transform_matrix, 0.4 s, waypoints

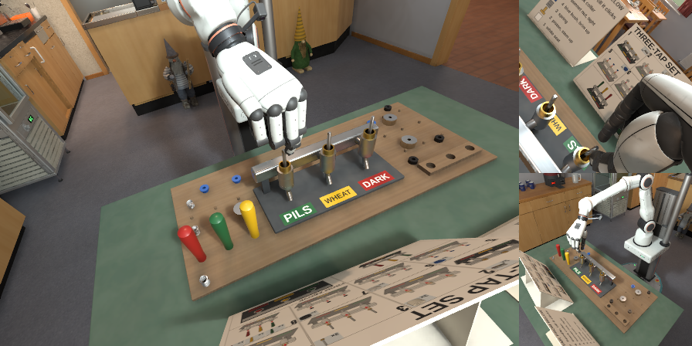R 648 -115 201, 2 1 -100, 94 35 2, 5, tips 21 48 176, 22 85 178, 9 62 105, -14 57 94, -30 56 85. Base. Camera 1019 -262 518, -69 16 -70, 36 92 -14
matrix: -0.353 0.935 0.022 0.648 0.936 0.353 0.010 -0.115 0.001 0.024 -1.000 0.201; gripper: 0.005; thumb: 0.021 0.048 0.176; index: 0.022 0.085 0.178; middle: 0.009 0.062 0.105; ring: -0.014 0.057 0.094; little: -0.030 0.056 0.085
base: 0.000 0.000 0.000

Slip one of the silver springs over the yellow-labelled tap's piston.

matrix: -0.353 0.935 0.020 0.649 0.935 0.353 0.011 -0.115 0.003 0.023 -1.000 0.216; thumb: 0.021 0.047 0.176; little: -0.030 0.055 0.084
